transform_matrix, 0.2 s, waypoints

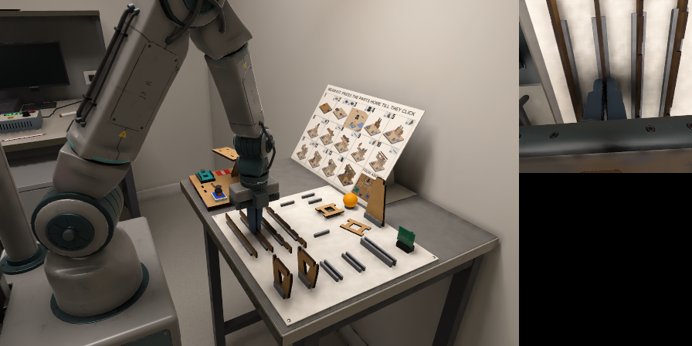R 409 90 890, 0 1 -100, 100 2 0, 3. Base. Camera 123 -554 1370, 38 82 -43, 90 -43 -1
matrix: -0.021 1.000 0.001 0.409 1.000 0.021 0.006 0.090 0.006 0.001 -1.000 0.890; gripper: 0.003
base: 0.000 0.000 0.000

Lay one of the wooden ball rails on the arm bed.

matrix: -0.021 1.000 -0.001 0.409 1.000 0.021 -0.003 0.091 -0.003 -0.001 -1.000 0.908; gripper: 0.000
